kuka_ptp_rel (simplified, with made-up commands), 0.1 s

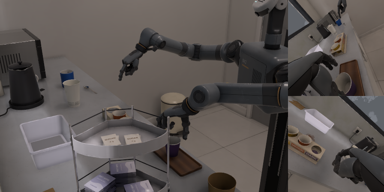R joints 35 70 -17 112 65 -78 28, 610 -312 162, 1 0 -100, 99 17 2, 0, tips 36 77 94, 30 110 120, 6 40 64, -13 38 59. L joints 72 96 -74 134 87 -35 13, 521 178 105, 8 -7 -99, -70 70 -10, 79, tips 17 1 124, 28 -95 125, 6 -94 124, -13 -41 66. Torso joints 628. Base. Camera 797 1165 688, -15 -91 -39, -98 18 -2

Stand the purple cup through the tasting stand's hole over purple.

L: PTP_REL {A1 -0.70, A2 -0.22, A3 -0.42, A4 0.03, A5 -1.28, A6 0.66, A7 0.46}
L: GRIP(59.8)
L: SET_thumb({thumb_x 0.0, thumb_y -4.2, thumb_z 0.0})
L: SET_index({index_x 0.0, index_y 4.2, index_z 0.0})
L: SET_middle({middle_x 0.0, middle_y 3.3, middle_z 0.0})
